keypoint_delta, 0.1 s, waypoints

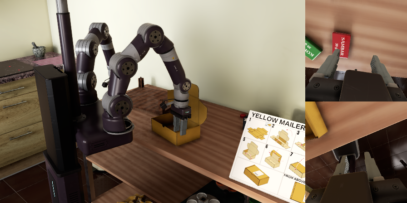R 101 702 1431, -5 100 -3, 52 0 -85, 40. L -246 752 1968, 1 100 0, 67 -1 -74, 76. Base. Camera 845, -1 36 93, 100 3 0

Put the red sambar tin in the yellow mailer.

R500500500 L464530528498500499495499497 B500500500
